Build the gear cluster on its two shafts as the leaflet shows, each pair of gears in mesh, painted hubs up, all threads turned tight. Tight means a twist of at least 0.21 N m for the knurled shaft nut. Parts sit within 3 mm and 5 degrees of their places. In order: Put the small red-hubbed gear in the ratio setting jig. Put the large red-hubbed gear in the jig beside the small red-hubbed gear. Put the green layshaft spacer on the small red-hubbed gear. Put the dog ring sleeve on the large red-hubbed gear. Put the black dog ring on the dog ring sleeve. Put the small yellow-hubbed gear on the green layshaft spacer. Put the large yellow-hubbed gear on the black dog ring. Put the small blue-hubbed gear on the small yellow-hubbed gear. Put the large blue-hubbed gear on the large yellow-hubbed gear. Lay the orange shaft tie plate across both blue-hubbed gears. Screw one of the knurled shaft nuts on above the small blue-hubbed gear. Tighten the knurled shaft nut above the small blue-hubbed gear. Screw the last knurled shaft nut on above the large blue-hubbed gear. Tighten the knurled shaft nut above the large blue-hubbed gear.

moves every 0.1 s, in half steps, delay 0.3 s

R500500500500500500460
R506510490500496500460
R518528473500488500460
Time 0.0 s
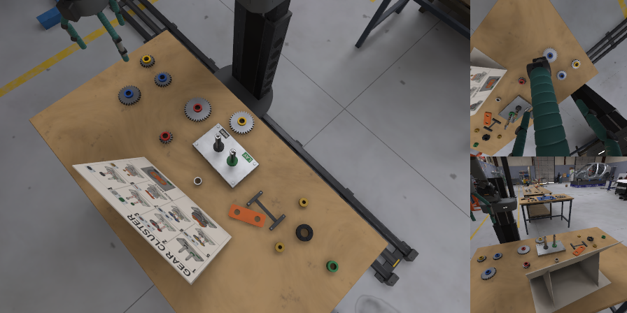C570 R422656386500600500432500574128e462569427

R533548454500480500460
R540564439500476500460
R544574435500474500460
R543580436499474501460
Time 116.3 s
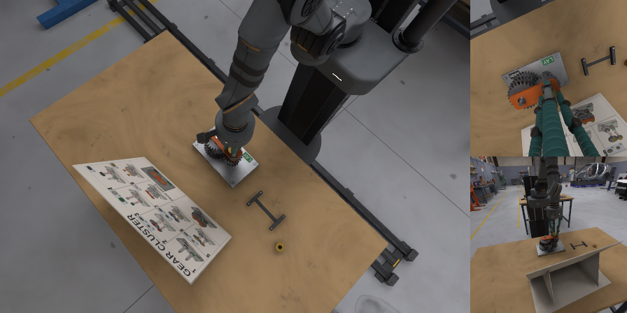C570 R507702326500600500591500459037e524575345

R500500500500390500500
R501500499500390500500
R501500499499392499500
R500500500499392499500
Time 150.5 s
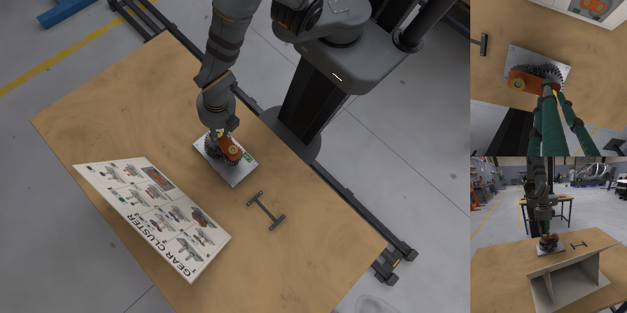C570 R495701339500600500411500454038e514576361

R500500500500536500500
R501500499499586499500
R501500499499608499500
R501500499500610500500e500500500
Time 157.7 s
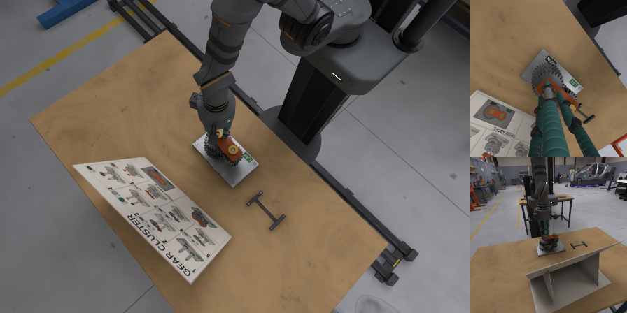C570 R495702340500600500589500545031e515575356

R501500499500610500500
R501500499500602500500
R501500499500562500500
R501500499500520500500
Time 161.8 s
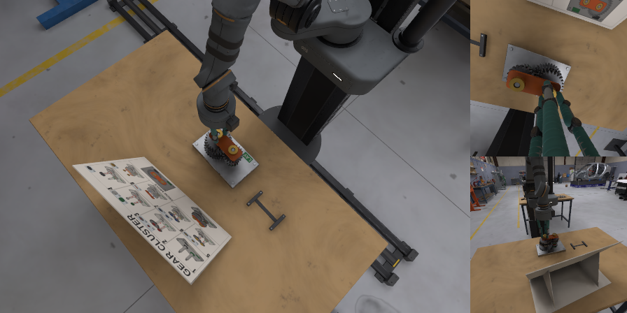C570 R495702340500600500400500495030e513576361

R501500499500610500500
R501500499500610500500
R501500499500608500500
R501500499500608500500
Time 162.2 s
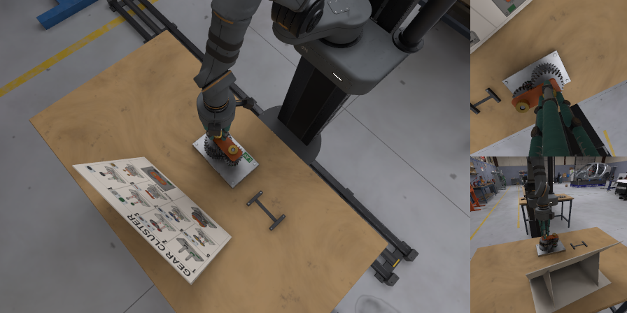C570 R495702340500600500430500571030e514576359

R501500499500610500500
R501500499500610500500
R501500499500610500500
R501500499500610500500
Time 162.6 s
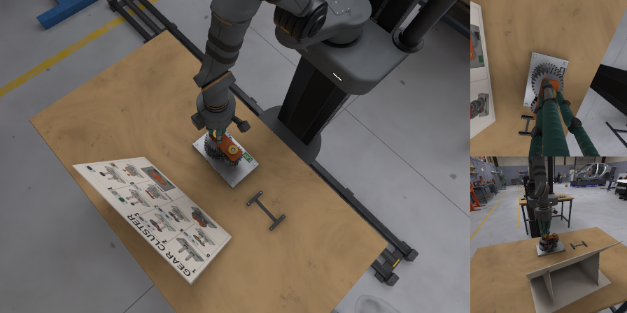C570 R495702340500600500506500600030e514575358

R501500499500610500500
R501500499500610500500
R501500499500610500500
R501500499500608500500
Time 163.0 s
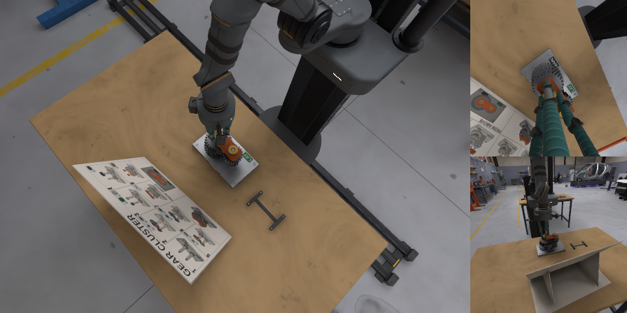C570 R495702340500600500578500562030e514575356

R501500499500608500500
R501500499500610500500
R501500499500602500500
R501500499500562500500
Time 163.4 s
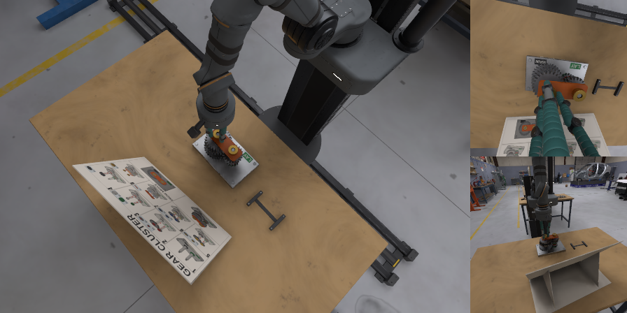C570 R495702339500600500599500484030e515575355

R501500499500522500500
hold
hold
R501500499500504500510
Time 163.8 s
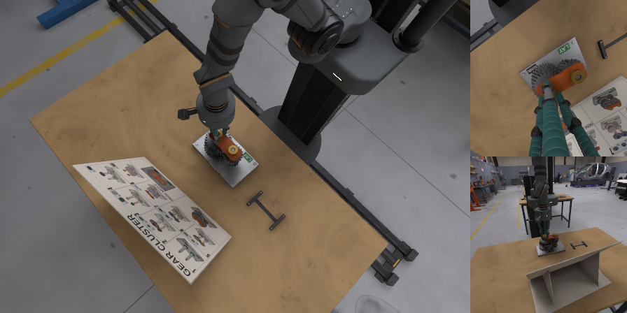C570 R495702339500600500579500439030e516575354

R501500499500502500508
R500500500500460500500
R500500500500414500500
R499500501500394500500
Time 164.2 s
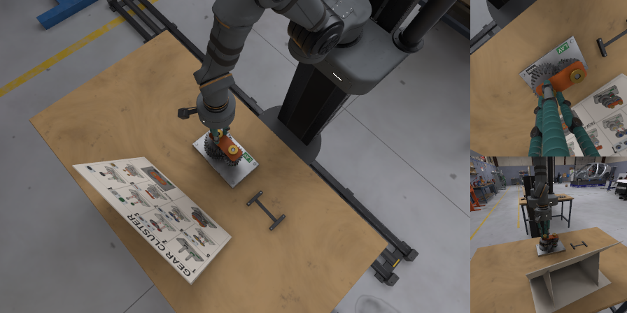C570 R495702339500600500578500437038e516575354

R499500501500392500500
R500500500500392500500
R500500500500390500500
R500500500500390500500
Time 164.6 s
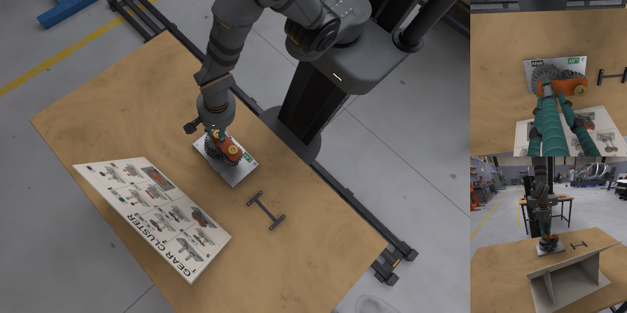C570 R495702339500600500600500506038e515575355

R500500500499392499500
R500500500499392499500
R500500500500392500500
R500500500500390500500
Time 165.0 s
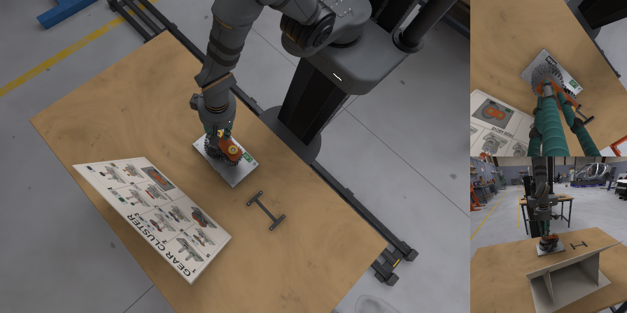C570 R495702339500600500562500578038e515575356

R499500499500390500500
R500500500500392500500
R500500500501392499500
R500500500501390499500e495506517
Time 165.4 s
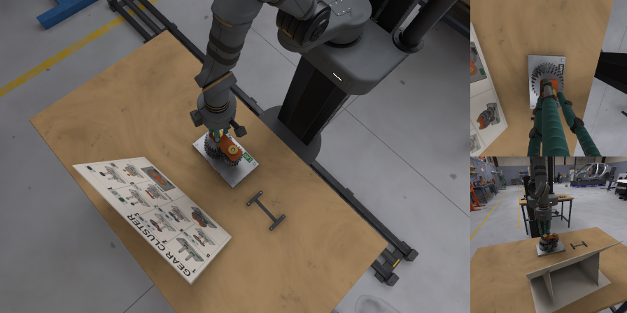C570 R495702339499600500484500599038e514575357

R500500500499390499500
R500500503499392499500
R500500500500392500500
R501500499501390499500
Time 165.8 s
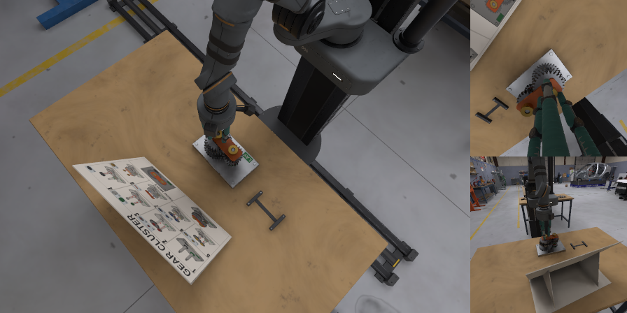C570 R495702339500600500416500554038e514576360

R500500500501390499500
R499500501500392500500
R500500500500398500485
R500500500500432500500
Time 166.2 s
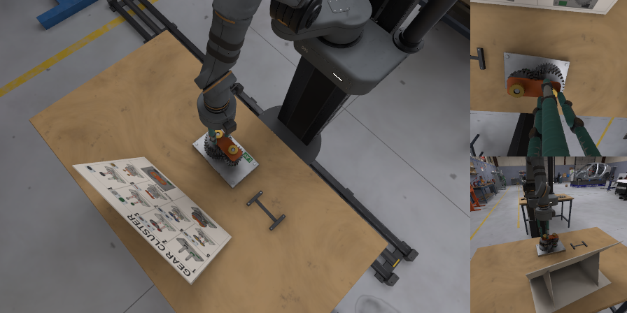C570 R495702339500600500404500473038e513577362

hold
R500500500500536500500
R501500499499586499500
R501500499499608499500
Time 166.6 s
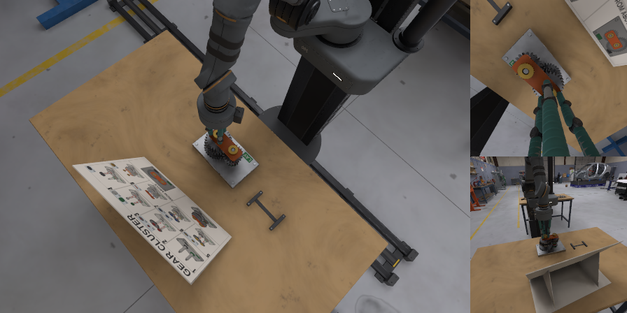C570 R495702339500600500429500430031e513577363

R501500499500610500492
R501500499500610500500
R501500499500610500500
R501500499500610500500
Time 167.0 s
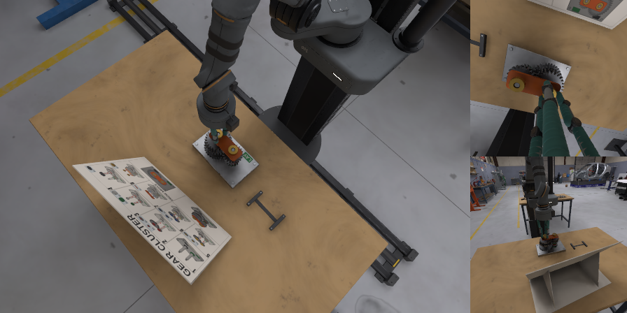C570 R495702340500600500400500495030e513576361

R501500499500608500500
R501500499500608500500
R501500499500610500500
R501500499500610500500
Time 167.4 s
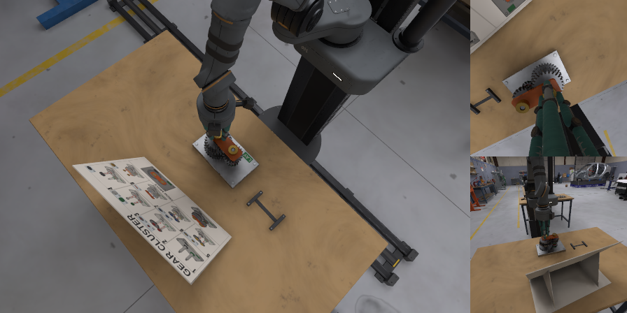C570 R495702339500600500430500571029e513576360

R501500499500608500500
R501500499500608500500
R501500499500610500500
R501500499500610500500
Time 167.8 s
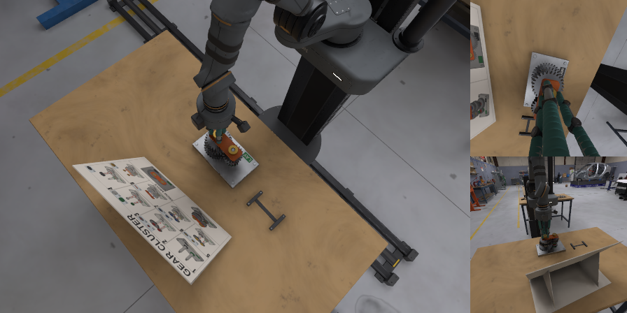C570 R495702340500600500506500600029e514575358

R501500499500610500500
R501500499500610500500
R501500499500608500500
R501500499500608500500
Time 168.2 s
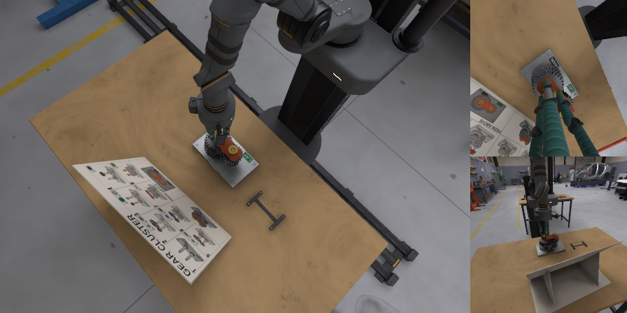C570 R495702340500600500578500562029e514575356

R501500499500610500500
R501500499500610500500
R501500499500602500500
R501500499500562500500
